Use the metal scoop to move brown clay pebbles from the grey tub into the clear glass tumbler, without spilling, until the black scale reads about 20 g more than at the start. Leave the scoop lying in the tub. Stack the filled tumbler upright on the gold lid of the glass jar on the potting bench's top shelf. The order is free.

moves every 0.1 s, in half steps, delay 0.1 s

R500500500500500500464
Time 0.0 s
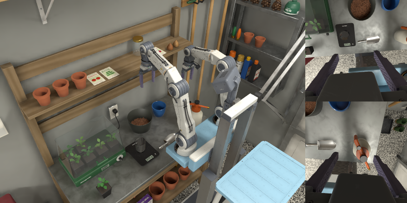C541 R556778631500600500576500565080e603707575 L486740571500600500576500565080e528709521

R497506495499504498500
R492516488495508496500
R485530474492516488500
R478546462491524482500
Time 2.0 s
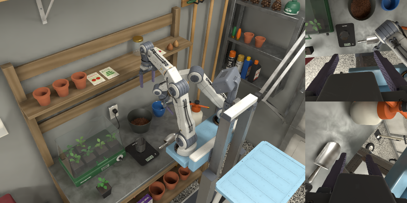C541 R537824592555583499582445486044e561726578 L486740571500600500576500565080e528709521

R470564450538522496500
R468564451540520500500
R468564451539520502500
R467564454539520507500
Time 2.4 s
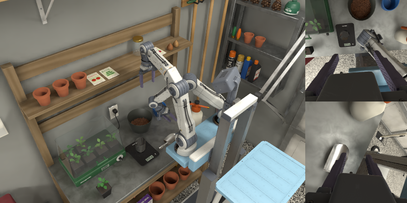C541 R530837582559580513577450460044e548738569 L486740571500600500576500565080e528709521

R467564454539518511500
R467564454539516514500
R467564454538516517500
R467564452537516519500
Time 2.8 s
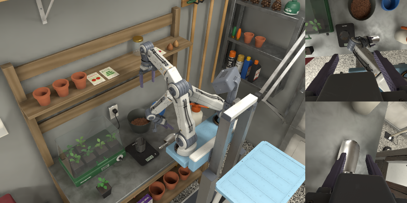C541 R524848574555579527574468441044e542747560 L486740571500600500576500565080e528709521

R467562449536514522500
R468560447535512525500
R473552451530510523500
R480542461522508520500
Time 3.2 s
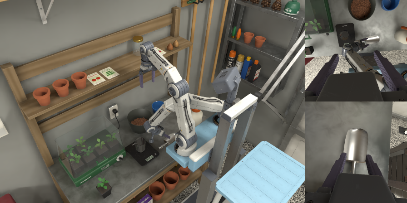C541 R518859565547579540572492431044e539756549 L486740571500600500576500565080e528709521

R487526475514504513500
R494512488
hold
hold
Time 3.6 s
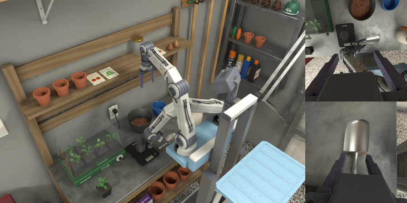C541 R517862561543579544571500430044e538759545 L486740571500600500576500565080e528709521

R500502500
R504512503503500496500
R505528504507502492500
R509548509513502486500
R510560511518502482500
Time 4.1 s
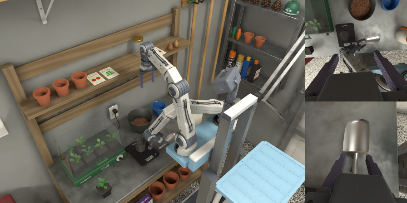C541 R517867562547575546570500429044e536765545 L486740571500600500576500565080e528709521

R512556514517500485500
R512542514511500490500
R511524512504500495500
R509512509
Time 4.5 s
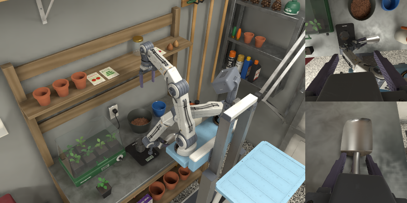C541 R519874564553568552570500429044e534777543 L486740571500600500576500565080e528709521

R507506505
R505502504
hold
hold
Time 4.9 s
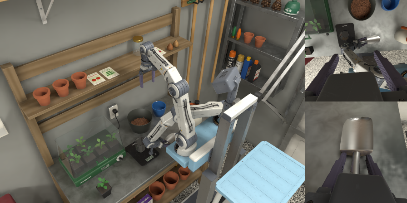C541 R520876565553567552570500429044e534778544 L486740571500600500576500565080e528709521

hold
R501500502500500500460
R500500500502500499460
R500500500502500499460
R502500499500500500482
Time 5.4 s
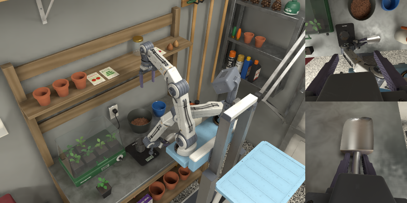C541 R520876565553567552570500429017e534778544 L486740571500600500576500565080e528709521

hold
hold
hold
hold
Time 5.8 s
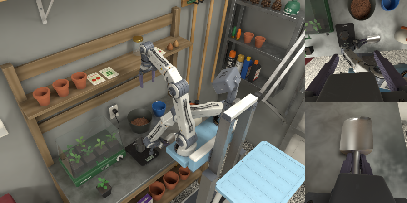C541 R520876565553567552570500429017e534778544 L486740571500600500576500565080e528709521

R498484501
R496466500496498500500
R487442500486496498500
R479428499475494499500
R470420502466492499500
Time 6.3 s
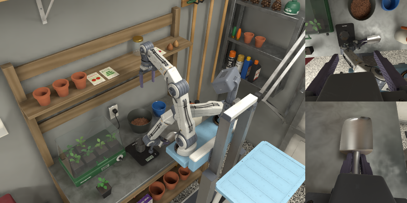C541 R519869565552570549571496430017e535769546 L486740571500600500576500565080e528709521

R464418505461492502500
R462418510457490504500
R463420515456488507500
R464420518458486510500
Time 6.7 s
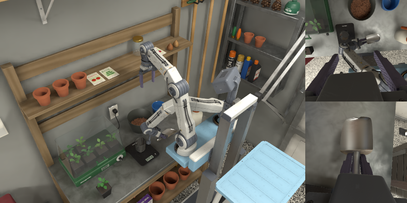C541 R513855567548581533575481437017e539754554 L486740571500600500576500565080e528709521

R465420520459486512500
R467422523461486515500
R468424525462484517500
R472428528463482519500
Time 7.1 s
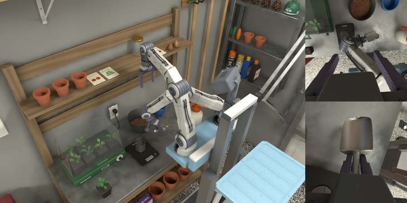C541 R507841570538591515582473450017e545742563 L486740571500600500576500565080e528709521

R474430529463482519500
R477434530463482521500
R477438530464482523500
R479440529468480525500
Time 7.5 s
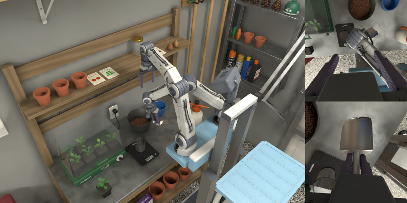C541 R502828576525597496590475466017e552733571 L486740571500600500576500565080e528709521

R480442531469480527500
R480446531470480529500
R480452531472478528500
R479458529472478530500
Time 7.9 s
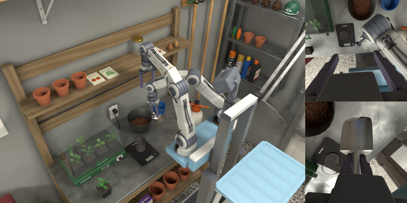C541 R498818581510597479597486481017e559728578 L486740571500600500576500565080e528709521

R479462529472478530500
R479468529473480531500
R478474531476480532500
R476484532477482534500
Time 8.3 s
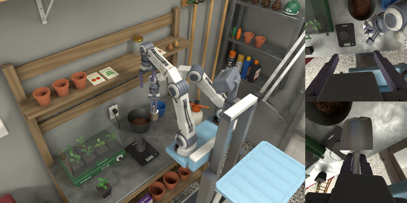C541 R495812586496593464600503495017e562727585 L486740571500600500576500565080e528709521

R475492535475482535500
R476502537476484537500
R475510540476484537500
R477520539479486538500
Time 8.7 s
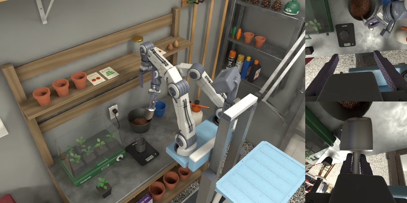C541 R490811593480584449597525504017e562730593 L486740571500600500576500565080e528709521

R476528537479488538500
R475534535479490538500
R477534534480492539500
R480530531485496532500
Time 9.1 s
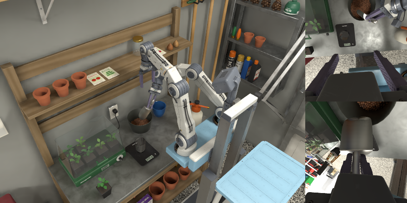C541 R486816599466570437588547506017e560739603 L486740571500600500576500565080e528709521

R487522522490500525500
R493512513495500516500
hold
hold
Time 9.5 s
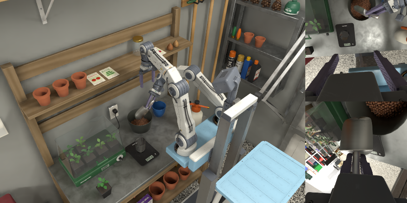C541 R484820603457561433580560503017e560743607 L486740571500600500576500565080e528709521

hold
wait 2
R498516496496502497500
R494538492493506495500
R489572488488512490500
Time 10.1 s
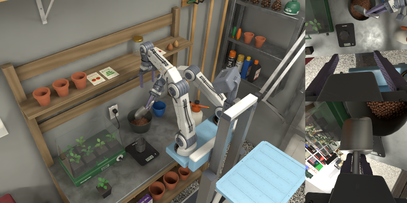C541 R484821603457560432580560502017e559744607 L486740571500600500576500565080e528709521

R489596488487516488500
R491602496488516490500
R494592505492512493500
R496570522
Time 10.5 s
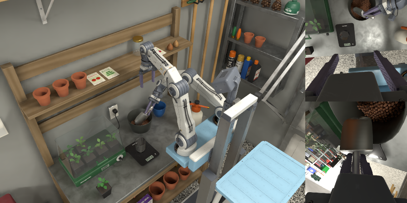C541 R482838601455558432583555491017e554755610 L486740571500600500576500565080e528709521

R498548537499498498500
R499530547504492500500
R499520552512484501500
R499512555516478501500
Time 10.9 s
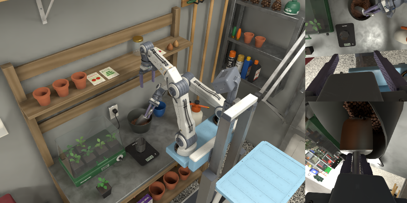C541 R481846608456558431584554493017e553765615 L486740571500600500576500565080e528709521

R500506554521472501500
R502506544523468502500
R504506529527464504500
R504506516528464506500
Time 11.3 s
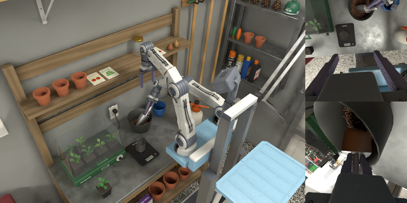C541 R482847617467566432582555514016e552774617 L486740571500600500576500565080e528709521

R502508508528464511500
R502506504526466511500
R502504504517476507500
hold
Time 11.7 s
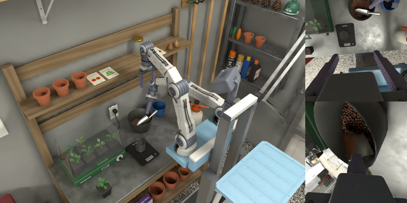C541 R482849618478575438573555540000e550775614 L486740571500600500576500565080e528709521

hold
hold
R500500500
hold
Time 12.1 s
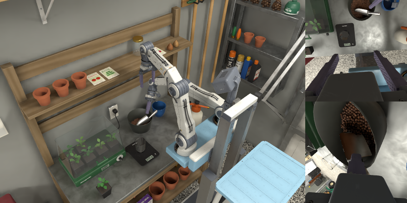C541 R482849618479576439572554543000e550776614 L486740571500600500576500565080e528709521

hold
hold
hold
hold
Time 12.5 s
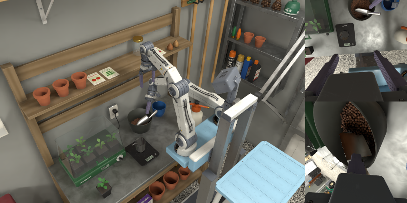C541 R482849618479576439572554543000e550776614 L486740571500600500576500565080e528709521

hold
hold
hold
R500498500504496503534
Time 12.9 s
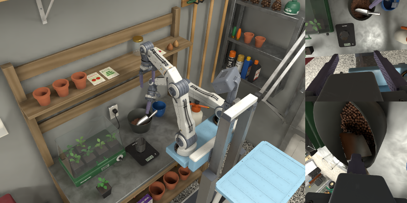C541 R482849618479576439572554543000e550776614 L486740571500600500576500565080e528709521

R500496500507490505500
R499494498513482512500
R500492500517476516500
R502492499520470517500
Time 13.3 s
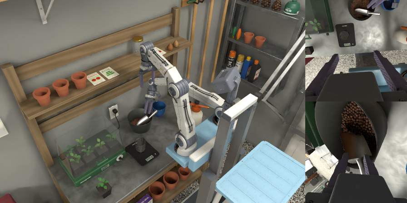C541 R482848618480578441566555551034e549773613 L486740571500600500576500565080e528709521

R502490499522468518500
R501490497522468518500
R499490498522468518500
R499490498520466517500
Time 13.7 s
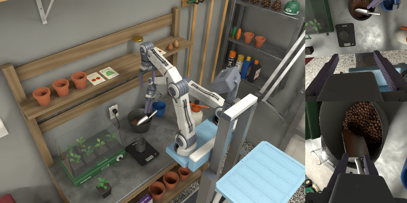C541 R482846618482584448548553569034e549766610 L486740571500600500576500565080e528709521

R498492496519466515500
R499494494519466515500
R498494492521466514500
R499494494521466514500
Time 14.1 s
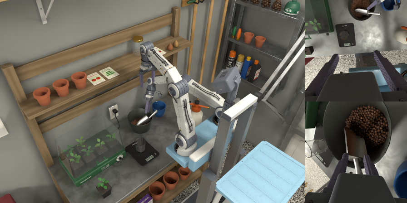C541 R482845617484588455527548584034e549761607 L486740571500600500576500565080e528709521

R498496492521464514500
R498498492519464515500
R498498492518466513500
R498496496514474511500
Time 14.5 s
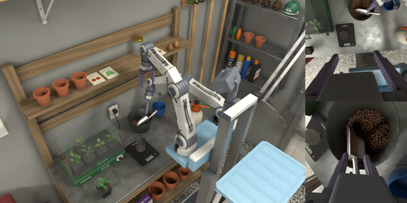C541 R481844616485592463504538592034e549756604 L486740571500600500576500565080e528709521

R498496496511480508500
R499498498
hold
hold
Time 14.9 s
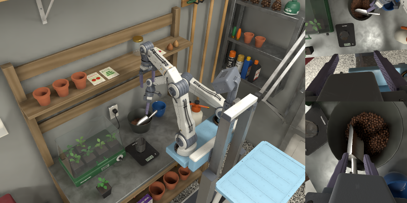C541 R481844615485593467491532594034e549755602 L486740571500600500576500565080e528709521

hold
hold
hold
hold
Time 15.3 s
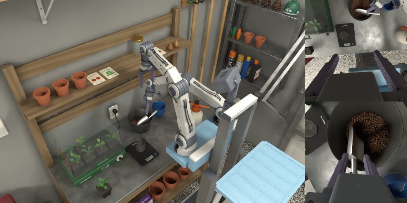C541 R481844615485593467491532594034e549755602 L486740571500600500576500565080e528709521

hold
hold
hold
hold
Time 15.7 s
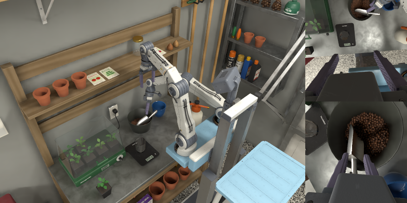C541 R481844615485593467492532594034e549755602 L486740571500600500576500565080e528709521

hold
hold
R509512495502498499500
R520524490504496500500
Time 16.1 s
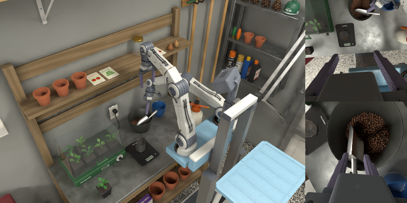C541 R481844615485593467492532594034e549755602 L486740571500600500576500565080e528709521

R530538485506494499500
R533542485507494501500
R528538488
R518528491
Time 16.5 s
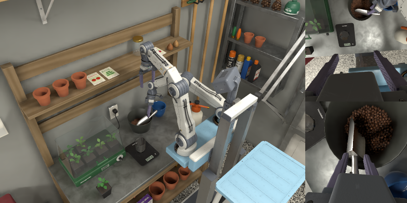C541 R486851613486594470489529595034e549752601 L486740571500600500576500565080e528709521

R506516495500498500500
R501510497
hold
hold
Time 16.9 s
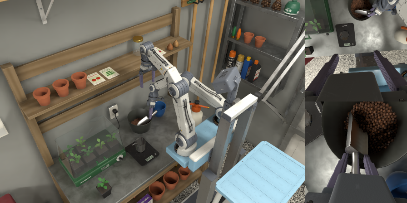C541 R488854612486594470488528595034e549752601 L486740571500600500576500565080e528709521

hold
R500502500500500500466
hold
R500500500
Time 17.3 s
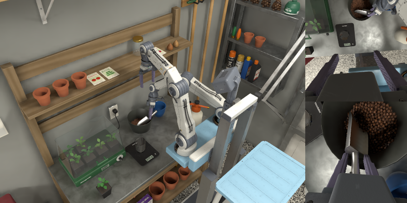C541 R488854612486594470487529595018e549753601 L486740571500600500576500565080e528709521

hold
hold
hold
hold
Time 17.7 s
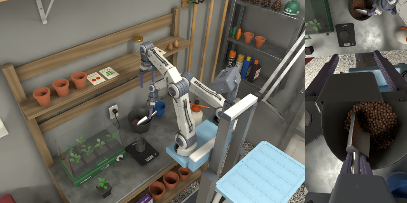C541 R488854612486594470487529595017e549752601 L486740571500600500576500565080e528709521

hold
hold
hold
hold
